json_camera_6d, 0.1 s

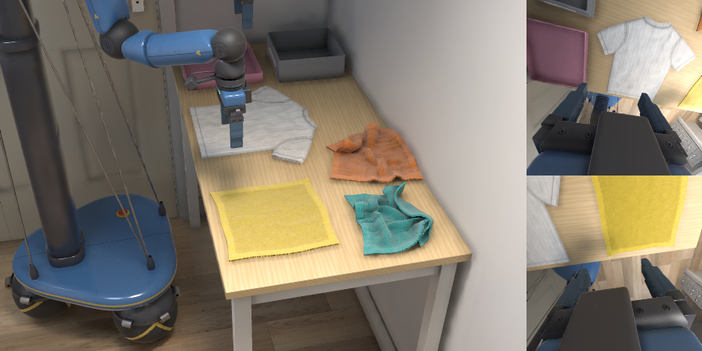R -74 -106 1624, 0 80 60, 24 59 -77, 94. L -57 -451 1951, 0 80 60, 24 59 -77, 94. Base. Camera 1093, 0 -80 -60
{"right": {"position": [-0.074, -0.106, 1.624], "rotation": [0.970, -0.143, 0.196, 0.243, 0.585, -0.774], "gripper": 0.094}, "left": {"position": [-0.057, -0.451, 1.951], "rotation": [0.970, -0.143, 0.196, 0.242, 0.586, -0.774], "gripper": 0.094}, "base": [0.000, 0.000, 0.000]}

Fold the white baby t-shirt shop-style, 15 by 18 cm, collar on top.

{"right": {"position": [-0.081, -0.116, 1.626], "rotation": [0.970, -0.147, 0.193, 0.243, 0.578, -0.779], "gripper": 0.094}, "left": {"position": [-0.064, -0.458, 1.955], "rotation": [0.970, -0.147, 0.193, 0.243, 0.578, -0.779], "gripper": 0.094}, "base": [0.003, -0.004, -0.010]}
